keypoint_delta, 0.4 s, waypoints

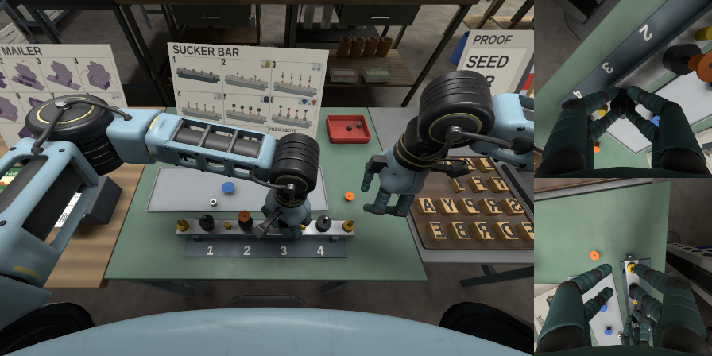R 220 397 206, 1 100 0, -12 0 -99, 28, tips 19 -22 131, 19 22 131, -19 22 131, -19 -22 131. L 40 476 186, 0 100 1, -76 0 65, 10, tips 19 13 130, 19 -13 130, -19 -12 130, -19 12 130. Base. Head 0 57. Camera 561, 0 84 54, 100 0 0

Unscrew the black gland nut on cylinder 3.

R500500499499500497500500506t500500500i500500500m500500500r500500500 L499499499478501502521501497t499509501i500489501m500489500r500511501 B500500500 E499500
